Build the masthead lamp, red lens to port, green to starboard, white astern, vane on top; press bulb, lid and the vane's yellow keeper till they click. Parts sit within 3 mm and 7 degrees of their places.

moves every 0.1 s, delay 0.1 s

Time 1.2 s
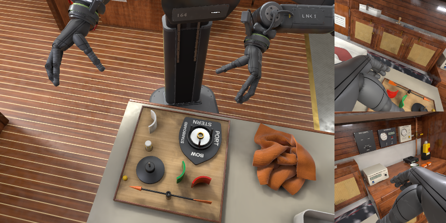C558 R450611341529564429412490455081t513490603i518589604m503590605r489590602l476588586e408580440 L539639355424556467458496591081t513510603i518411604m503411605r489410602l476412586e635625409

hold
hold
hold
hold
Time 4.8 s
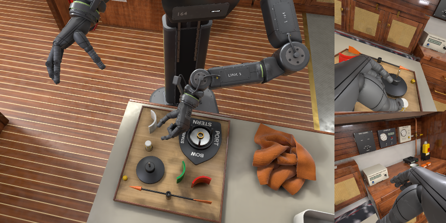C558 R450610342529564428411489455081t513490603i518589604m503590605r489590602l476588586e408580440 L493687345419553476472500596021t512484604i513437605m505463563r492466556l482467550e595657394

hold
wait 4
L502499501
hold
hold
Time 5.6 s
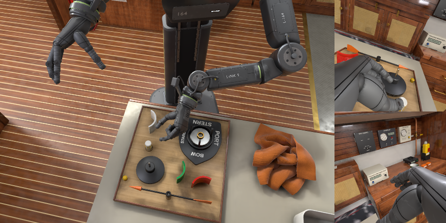C558 R450610342529564429412489455081t513490603i518589604m503590605r489590602l476588586e408580440 L492688345419553476472500596021t512484604i513437605m505463563r492466556l482467550e594658395

hold
L493506499
L485513497
L479520496
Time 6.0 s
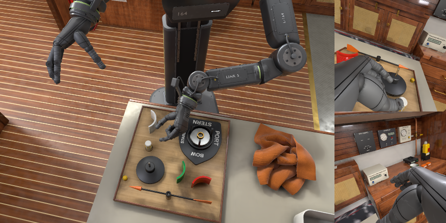C558 R450610342529564428412489455081t513490603i518589604m503590605r489590602l476588586e408580440 L491689345419553476472500596021t512484604i513437605m505463563r492466556l482467550e593658395

L477523496e472510501
L480524496500500499500e475510503
L485522497t500497500i500503500e479513506
L492519498t500495500i500505500
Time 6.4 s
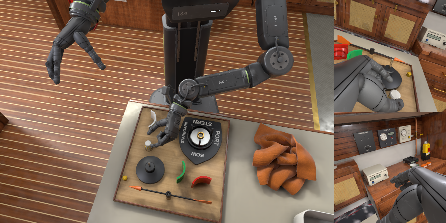C558 R450610342529564429412489455081t513490603i518589604m503590605r489590602l476588586e408580440 L484697343419554476472500596021t512484604i513437605m505463563r492466556l482467550e585661395

L497516500i500505500
Lt500496500i500505500
Lt500496500i500505500
L501501501t500496500i500505500
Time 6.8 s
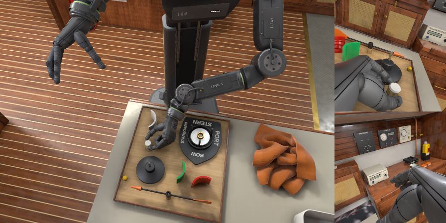C558 R450610342529564428412489455081t513490603i518589604m503590605r489590602l476588586e408580440 L482702343419554476472500596013t513479604i513443605m505463563r492466556l482467550e582665397

Lt500496500i500505500
Lt500500499i500502500
Lt500496499i500506498m500500499r500500499l500500499
Lt501491498i502510497m500500497r500500497l500500498
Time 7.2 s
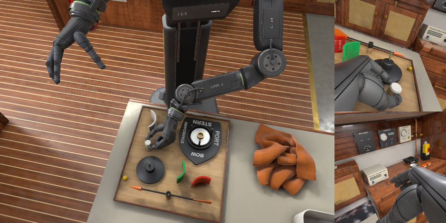C558 R450610342529564429412489455081t513490603i518589604m503590605r489590602l476588586e408580440 L482702342419554476472500596010t513477604i513445606m505463563r492466556l482467550e581666398

Lt501488497i502512496l501500498
Lm500500497l501500498
Lt501488497i501512497m500500497r500500498l501500498
Lr500500498
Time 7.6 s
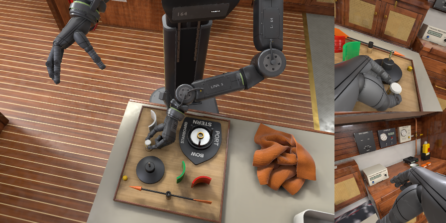C558 R450610342529564429412489455081t513490603i518589604m503590605r489590602l476588586e408580440 L482702343419554476472500596009t513476604i513446605m505463560r492466553l483467548e581666398

Li502512496m500500497r500500498l500500498
Lr500500498l500500498
hold
L501493501t501490497m500500498r500500498l500500498
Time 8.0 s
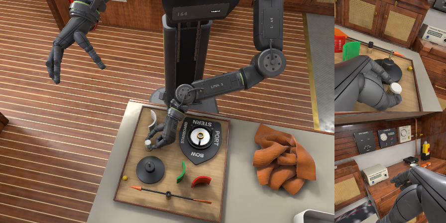C558 R450610342529564429412489455081t513490603i518589604m503590605r489590602l476588586e408580440 L482702343419554476472500596008t513476604i513446605m506463556r492466551l482467546e581666398

L502481501500501500500i501511497m500500498r500500498l500499498
L511470502500504501500i501510497m500500498
L525462503500508501500t501491497m500500498r500499498e537473488
L542462505500513501500t501491498m500499498l500499499e555466490
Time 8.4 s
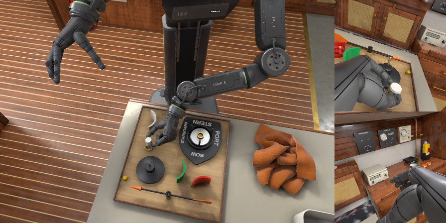C558 R450610342529564428412490455081t513490603i518589604m503590605r489590602l476588586e408580440 L484696343419554478474500597009t513476604i513446605m506463554r492467549l482467544e583664396

L554466506501517501500e565459494
L562473508501520501500i501509497r499499499e571456502
L566478508502522501500l500499500
L567484508502522501500
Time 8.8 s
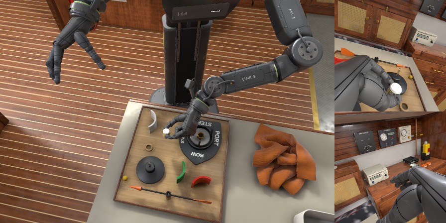C558 R450610342529564429412489455081t513490603i518589604m503590605r489590602l476588586e408580440 L501686345416553494492499600009t513476604i513447605m506462553r492465547l482466543e603652394

L568490508502522501500
L561500507501520501500
L548513506501516501500
L532523504501510501500
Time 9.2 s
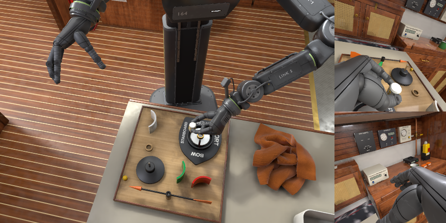C558 R450610342529564428412489455081t513490603i518589604m503590605r489590602l476588586e408580440 L521684348416553514515498599009t513476604i513446605m506462553r491465547l482465543e621637399

L518527502
L508524502
L503514501500501500500
hold
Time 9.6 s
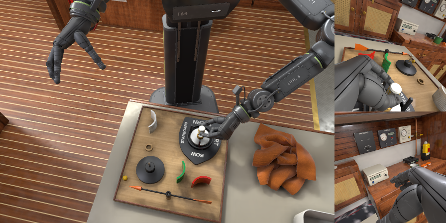C558 R450610342529564429412489455081t513490603i518589604m503590605r489590602l476588586e408580440 L527692349417552520522497598009t513476604i513446605m506462553r491465547l482465543e624637401

L500501501
hold
hold
L500500501500500498500
L500501501
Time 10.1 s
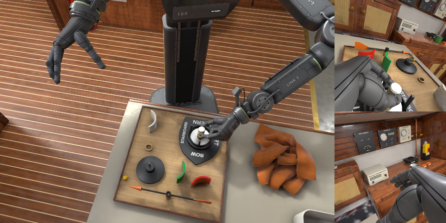C558 R450610342529564429412489455081t513490603i518589604m503590605r489590602l476588586e408580440 L527693349417552520522497598009t513476604i513446605m506462553r491465547l482465543e624638401

L500502501500500498500
L501504501
L501506501
L501507502
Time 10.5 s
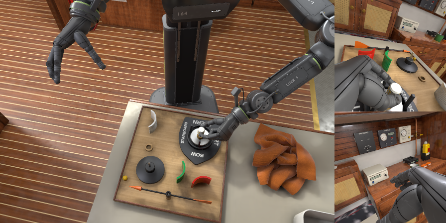C558 R450610342529564429412489455081t513490603i518589604m503590605r489590602l476588586e408580440 L527693349418554520522496598009t513476604i513446605m506462553r491465547l482465543e623637400

hold
hold
hold
hold
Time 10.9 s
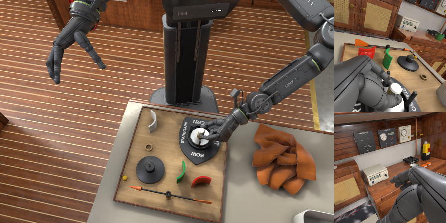C558 R450610342529564429412489455081t513490603i518589604m503590605r489590602l476588586e408580440 L527695349418554520522496597009t513476604i513446605m506462553r491465547l482465543e623639401

L501501501t500495499i501504499r500499500
L501502501t501500500i500501500r500500499
Lt500501500i500499500r500501500
L500501501t500502500i500499500r500501500
Lt500502500i500498500
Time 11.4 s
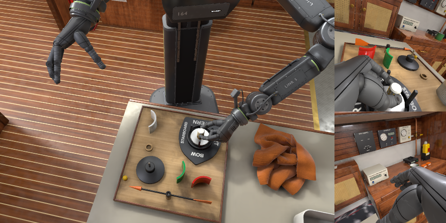C558 R450610342529564429412489455081t513490603i518589604m503590605r489590602l476588586e408580440 L527696349418554520522496597011t513477605i513445605m506462553r491465547l482465543e623639401

Lt500503500i500497500
L501497501
L501494501i500498500m500501504r500500503l500500502
L501490500i500498500m500502506r500501503l500502504
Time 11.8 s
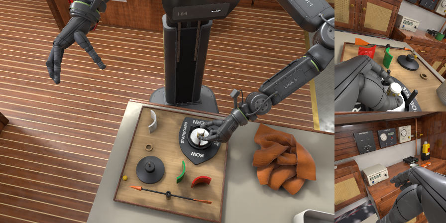C558 R450610342529564429412489455081t513490603i518589604m503590605r489590602l476588586e408580440 L527696349418554520522496597015t513480605i513442605m506462553r491466547l482465543e623639401

L500487500t500496500i500503500m500501509r500501508l501502507
L500489500t500494500i500505500
L500492501
Lt499495500i500505500l500500501
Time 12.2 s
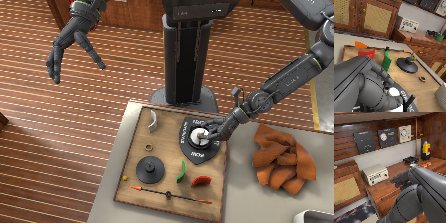C558 R450610342529564428412489455081t513490603i518589604m503590605r489590602l476588586e408580440 L527693349418554520522496598012t513478605i513444605m506464561r492467554l482467549e623636400

Lt499496500i500505500
Lt500496500i501505500
Lt500495500i501505500
Lt500495500i500505500
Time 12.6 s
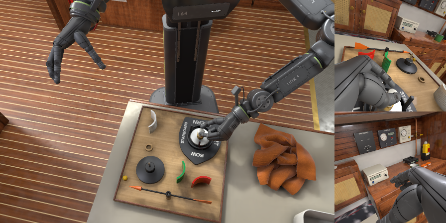C558 R450610342529564429412489455081t513490603i518589604m503590605r489590602l476588586e408580440 L527692349418554520522496598004t512473605i513449606m506464562r492467556l482467550e624636400

Lt500495500i500505500
Lt500495500i500505500
L500500501t500495500i501505500
L500502501t500494498i501506498r500500499
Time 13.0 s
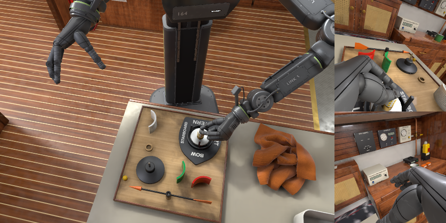C558 R450610342529564429412489455081t513490603i518589604m503590605r489590602l476588586e408580440 L527692349418554520522496598000t513467605i514455606m506464562r492467556l482467550e624636400

L500505501t502486494i503515494m500500498r500500498l500500498
L501508501t501485494i502515494m500500497r500500497l501500498
L501510500t499495498i501506498
L501513501t500488496i502512495m500500497r500500498l501500498
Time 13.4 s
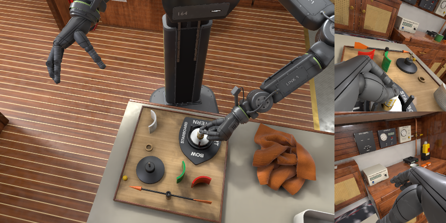C558 R450610342529564428412489455081t513490603i518589604m503590605r489590602l476588586e408580440 L527693349418554520522496597000t514465604i514457605m506463561r492467554l482467549e623637400

L500513500t498480491i501520490m500500497r500500498l500500498
L501513500500500499500t499478490i502523488r500500498
L502511500m500500497r500500498l500500498
L503511502t498479490r500500498
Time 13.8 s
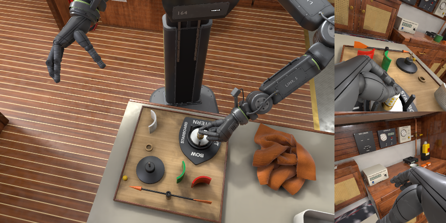C558 R450610343529563428412489455081t513490603i518589604m503590605r489590602l476588586e408580440 L526694349418553520522497597000t518464604i517457606m506463557r492467552l482467547e623638400

L503512504m500500498r500500498l500499498
L501512504m500500498r500499498
L501512503m500499498l500499498
L502512502
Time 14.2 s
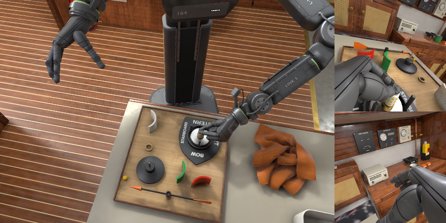C558 R450610343529563428412489455081t513490603i518589604m503590605r489590602l476588586e408580440 L526694349417553520522498597000t517463604i516456606m506463554r492467549l482466545e623639401

L503509501r500499499
L503504501l500499499
L503499502
L503495502r500499499
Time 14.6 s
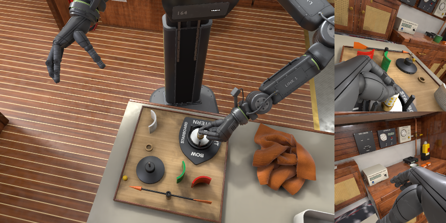C558 R450610343529563428412489455081t513490603i518589604m503590605r489590602l476588586e408580440 L526693349418553520522498597000t517463604i516457606m506462553r492465548l482466543e623638400

L502495502
L501496502
Lr499499500
hold
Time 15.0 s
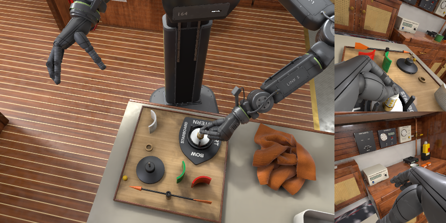C558 R450610342529564429412489455081t513490603i518589604m503590605r489590602l476588586e408580440 L527692349418554520522497597000t515463604i514457606m506462553r492465547l482465543e623636400

hold
hold
L501501502
L501503502
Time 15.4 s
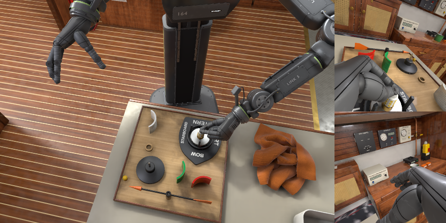C558 R450610342529564429412489455081t513490603i518589604m503590605r489590602l476588586e408580440 L527692349418554520522496597000t514463604i514457606m506462553r491464547l482465543e623636400

L500506503t501483492i504520491m500499499r500499499l500500499
L499509502t499493496i502510496m500500498r500499498l500499498
L499512502t499499498i501504498m500500499r500500499l500500499
L499515502t499494497i501508497m500501502r500501502l501501502
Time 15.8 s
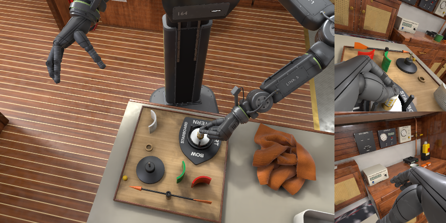C558 R450610343529563428412489455081t513490603i518589604m503590605r489590602l476588586e408580440 L527693349418554520522497597000t515465604i515457605m506462552r491463546l481464542e623637400

L499514502t499485494i502516493m500501503
Lt499478490i503522489m500500502
Lr500500499
Lt500476489m500499499l500499499
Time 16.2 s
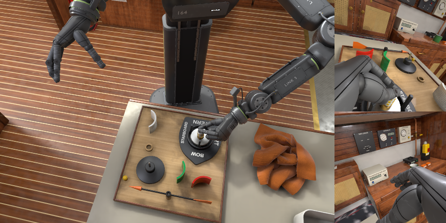C558 R450610343529563428411489455081t513490603i518589604m503590605r489590602l476588586e408580440 L526693350418553520522498597000t515467605i515461604m506463554r491464548l482466544e623639400

Lt500475489
hold
L503512501m500500499
L504512500
L506512499r500499500
L507513498
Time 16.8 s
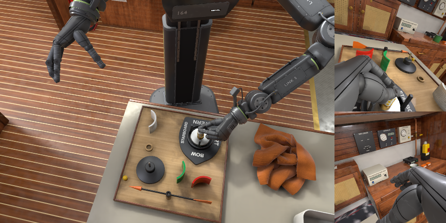C558 R450610343529563428412489455081t513490603i518589604m503590605r489590602l476588586e408580440 L526693350418553520522498597000t515467605i515461604m506462553r491464547l482465543e623639400

L507513498
hold
hold
hold
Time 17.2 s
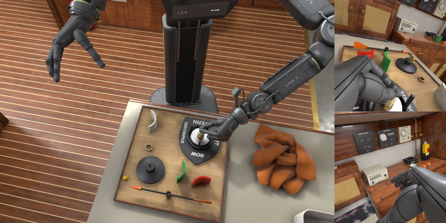C558 R450610343529563428412489455081t513490603i518589604m503590605r489590602l476588586e408580440 L527693349417553520523498597000t516468605i515462604m506462553r491463547l482465543e623638400

hold
L503508500
L502503500
L502498501
L501494501
L501493501
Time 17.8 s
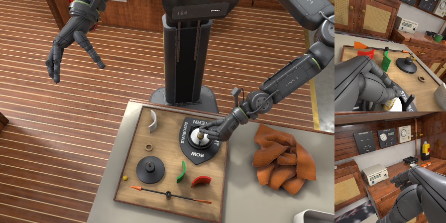C558 R450610342529564428412489455081t513490603i518589604m503590605r489590602l476588586e408580440 L527693349418553521522497597000t515468605i515461604m506462553r491463547l482465543e623637400

hold
Li504521489
hold
hold
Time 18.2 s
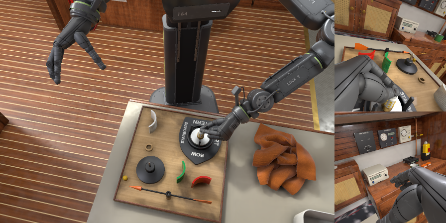C558 R450610342529564429412489455081t513490603i518589604m503590605r489590602l476588586e408580440 L527692349418554520522496597000t514465605i514459605m506462553r491463547l482465543e624636400

Lt502478490i504521489
hold
Lt501481492i503518491m500500499r500500499
L500500501t500491496i502509496m500499498r500499498l500499498
Lt500497498i501503499m500500499r500500499l500500499
Lm500501502r500501501l501501501
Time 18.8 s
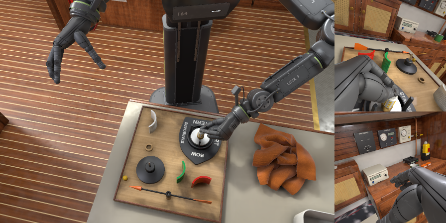C558 R450610342529564429412489455081t513490603i518589604m503590605r489590602l476588586e408580440 L527692349418554520522496597000t513465604i515458605m506462552r491463546l482464542e623635400

Lm500501504r500502503l501502503
Lt499497498i500504498m500501504r500501503l501501503
Lm500500503r500501503l500501503
Li500503499m500500502
